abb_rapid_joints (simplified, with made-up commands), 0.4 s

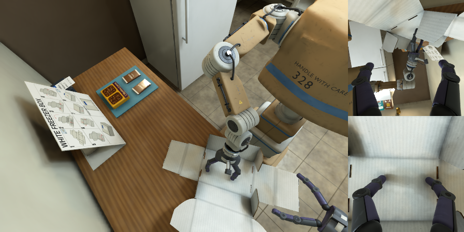R joints 97 5 -115 83 -49 -13 -131, 504 -44 839, 39 21 -90, 48 -88 1, 90, tips 0 -54 147, 0 53 147. L joints 72 56 -81 97 -35 37 -43, 415 144 960, 3 -92 -38, 99 -2 11, 126, tips 0 81 142, 0 -81 142. Torso joints 468. Base. Camera 667 -76 1574, -25 -38 -89, -73 67 -8
T_ROB_R: MoveAbsJ [96.6,5.4,-115.1,83.1,-49.0,-12.9,-131.3], v10, fine, tool0;
T_ROB_R: g_MoveTo 90.2;
T_ROB_R: Set_thumb [0.0,-53.8,146.6];
T_ROB_R: Set_index [0.0,52.9,147.5];
T_ROB_L: MoveAbsJ [71.9,56.4,-80.6,97.1,-34.5,37.4,-43.5], v10, fine, tool0;
T_ROB_L: g_MoveTo 126.1;
T_ROB_L: Set_thumb [0.0,81.1,142.0];
T_ROB_L: Set_index [0.0,-80.9,142.4];
Set_torso [467.7];
Set_base [0.0,0.0,0.0];

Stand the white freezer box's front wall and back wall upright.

T_ROB_R: MoveAbsJ [96.3,5.7,-114.2,87.3,-52.5,-16.8,-123.4], v50, fine, tool0;
T_ROB_R: g_MoveTo 56.9;
T_ROB_R: Set_thumb [0.0,-40.5,146.5];
T_ROB_R: Set_index [0.0,34.7,147.2];
T_ROB_L: MoveAbsJ [71.9,56.5,-80.6,97.3,-34.5,37.3,-43.4], v10, fine, tool0;
T_ROB_L: Set_index [0.0,-81.2,142.3];
Set_base [-0.1,0.0,0.0];
